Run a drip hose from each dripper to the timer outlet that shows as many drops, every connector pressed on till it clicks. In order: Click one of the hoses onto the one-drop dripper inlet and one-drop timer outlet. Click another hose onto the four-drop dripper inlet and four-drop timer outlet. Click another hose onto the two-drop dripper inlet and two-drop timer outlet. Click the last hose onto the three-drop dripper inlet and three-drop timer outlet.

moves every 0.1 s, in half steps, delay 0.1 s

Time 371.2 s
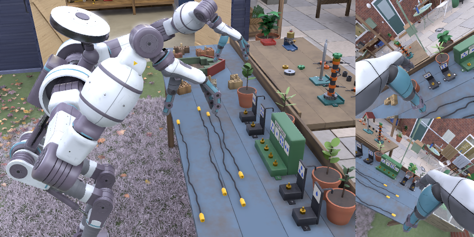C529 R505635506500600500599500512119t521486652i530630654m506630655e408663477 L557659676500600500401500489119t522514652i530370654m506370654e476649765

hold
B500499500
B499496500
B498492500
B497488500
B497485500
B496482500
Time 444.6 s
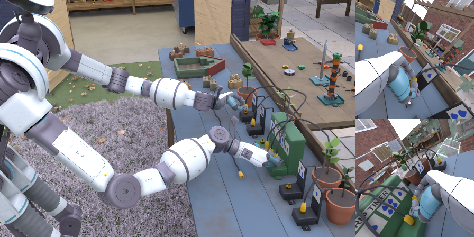C529 R590724564581545537541501409002t524541633i527571636m509556578e444706501 L578724673588546485484498401002t525458633i527428635m509444579e418686687

Rt501507497i501493496m500500501
Rt501509497i502492496 Lt500493497i501507497
Rt501510496i502491495 Lt500492497i501508497
R500504500t501513494i502488493 L500504500t501489495i502510495
R500510500t502519490i503482489 L500508500t501483491i503516491
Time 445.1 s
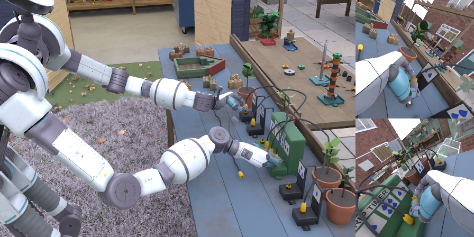C529 R590724564581545537541501409002t525541633i527571635m509556579e444706501 L578724673588546485484498401002t525458633i527428635m509444579e418686687

R500516500t502521489i504481488 L500516500t502480490i504518489
R500522500i504480488 L500522500
R502526500t502521489 L502524500t502479489i504519489e498516486
R502530500 L500530500e494524481
R502534500 L502534498e494524481
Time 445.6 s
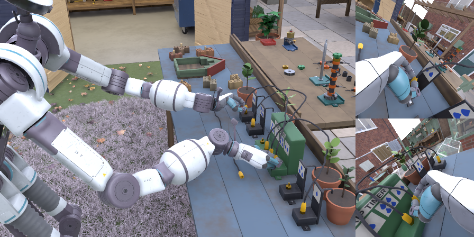C529 R590726564581545537541501409002t525541633i528571635m509556579e444706501 L578727673588545485484498401001t526457633i527428635m509444579e418689684

R502534500 L502530500e495518487
R500532500500500502500 L500532500
R500534500
hold
hold
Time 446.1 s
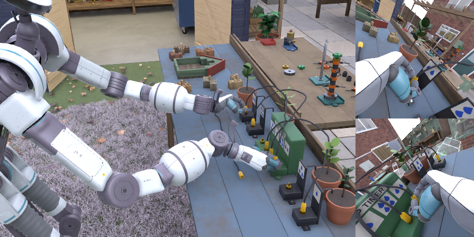C529 R590727564582544537541501409002t528542633i528571636m509556579e444707502 L578728673588545485484499401001t528457633i527428635m509444579e418691682

hold
R502518500t499511495i501489494 L502518500t499490495i501510495
R500508498t499500500i500499500 L500506500t499500500i500501500
R500506498t500499500i500501500 L500504500t500501500i500499500
R500504500t500499500 L502502500t500501500
R502496500t500499500i500501500 Lt500501500i500499500
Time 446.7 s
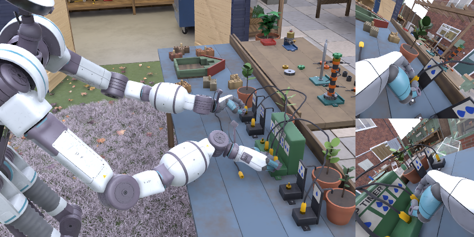C529 R589728564581546537541502409004t527540633i528572636m509556579e443708501 L578728673588546486485498401003t527459633i527427635m509444579e417691683

Rt500499500i500501500 L502496500t500501500i500498500
Rt500495500i500505500m500500501 Lt501505500i500494500m500500501
Rt499491500i499511499m500499506 L500502500t499509500i499491500m500501506
Rt498491500i498509500m500498509 Lt498508500i499493500m500500507
Rt498497500m500498509 Lt497503500i499497500m500500507
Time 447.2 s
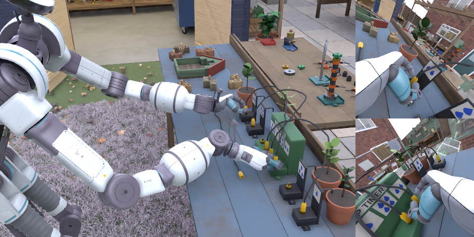C529 R590727564581545537541502409014t526533633i527580635m509555582e443707501 L578727673588546485485498401014t527466633i527419635m509445582e417691683

R498506500t498502500i499500500m500500507 L498504498t498499500m500500507
R498508500m500501505e502496496 L498506498m500501506
Lm500501505
hold
hold
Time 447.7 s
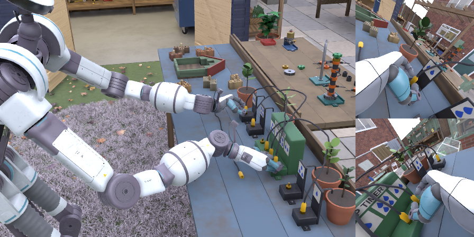C529 R590728564581545537541502409015t524534633i526582635m509555592e444707501 L578728673588546485484498401015t524466633i526418635m509446592e417691683

hold
R483498492 L479498504
R465494484 L459494510
R462490484491494505500 L446488520504502504500e457488548
R467486486483490508500 L449482529509506507500e458474556
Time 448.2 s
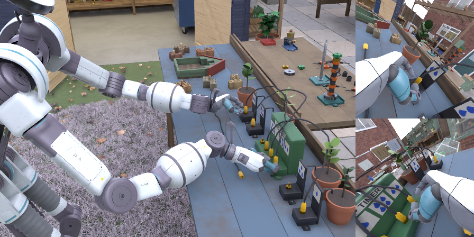C529 R584727562580547537542500409015t524534633i526582635m509555592e440709496 L571726674587547486484499401014t524466633i526418635m509446593e411690689

R475488489479486512500 L458484532515512514500e466462557
R479492492474484515500 L467490529520516520500e474456556
R483488494474484515500 L475484529524518523500
R481490494474484515500 L475488529524518523500
R480486496474484515500e516476464 L476482532522518520500
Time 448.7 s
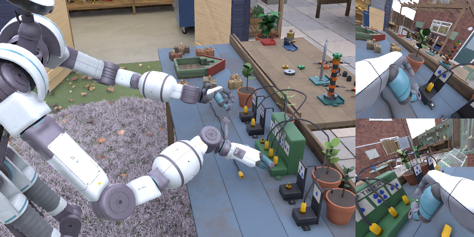C529 R577724559568565534555486418015t524534633i526582635m509555592e441706485 L561723683576563485470514406014t524466633i526418635m509446593e404679703

R481484494474484515500 L476484534522518522500
R482484496474484515500 L480484534524518523500
R482488498472484515500 L480486534524518523500
R482484498472484515500 L482486534522518522500
R482482498474484515500 L482484534522518522500e495446532
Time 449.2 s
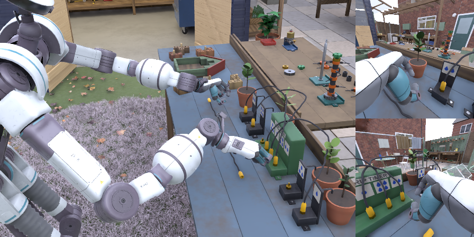C529 R571721558554581525569475432015t524534633i526582635m509555592e446700478 L555720692559580490451526417014t524466633i526418635m509446593e401666712

R482482500474482517500e524470478 L482484534522518522500
R484482500474484517500e526466483 L484484535524518523500
R484482500474484515500e525468489 L484486535524518523500
R481484504474484515500e523472492 L484488535522518522500
R484482502474484515500e525472495 L484486535522518522500
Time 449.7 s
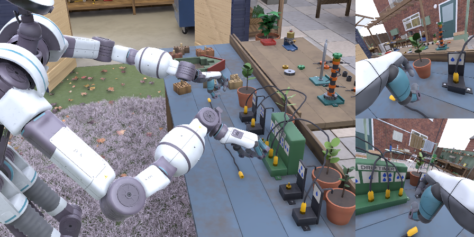C529 R566717558539592510582471451015t524534633i526582635m509555592e453692474 L550716702540591500432530433014t524466633i526418635m509446593e400654718

R483482504474484515500e525470497 L486486535522518520500
R481484504474484515500 L486490535524516523500
R481488504474484515500 L486490535524516523500
R479494504474484517500 L484492533522518522500
R479500506474484517500 L484494535522518520500
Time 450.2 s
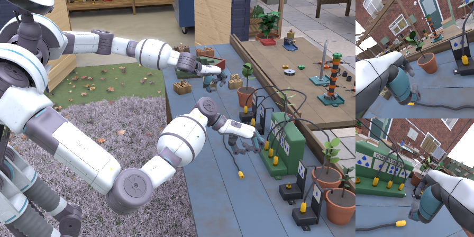C529 R560713558525596491592473471015t524534633i526582635m509555592e458685474 L545714712522596516417527452014t524466633i526418635m509446593e400646721

R481506506474484515500 L484496536524518521500
R485518504472484515500 L484500536524518523500
R490522503472484515500 L486504535522516522500
R493526505474484515500e519480514 L486508533522516520500
R498526504474486515500e520480516 L485518531524518521500
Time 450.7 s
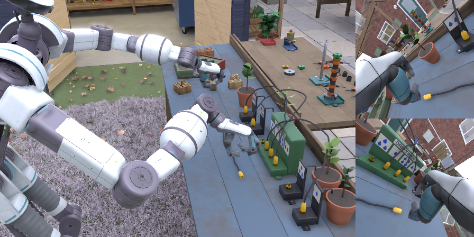C529 R556718558515594470598482492015t524534633i526582635m509555592e463680477 L540714722508594534406518472014t524466633i526418635m509446593e400642722

R498526504474486515500 L487522529524518523500
R500526504474484515500 L490534521524516523500
R499528506476484514500 L495538513522516520500
R500536504481488512500 L497552508515512514500e517508490
R500540502485492508500 L497560506
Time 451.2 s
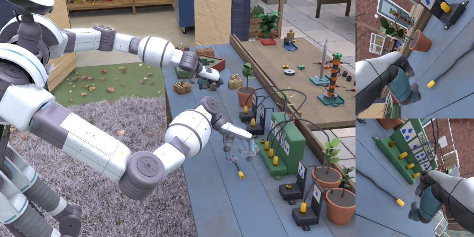C529 R555725558509586450600495508015t524534633i526582635m509555592e467677482 L537723728498585552401504489014t524466633i526418635m509446593e404643720

R500538502491494505500 L498554502502500502500
R500534502 L500542500
R500518500 L500520500
R500506498
hold
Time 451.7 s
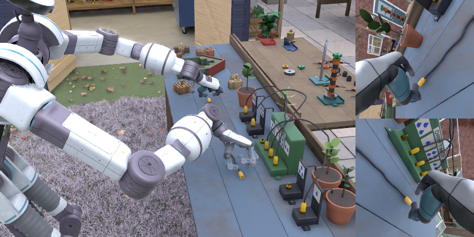C529 R555732558508585447599497511015t524534633i526582635m509555592e466679485 L537732729497585553401503489014t524466633i526418635m509446593e406646718

hold
hold
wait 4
R500498500 L502498500
R500496500 L502496500
hold
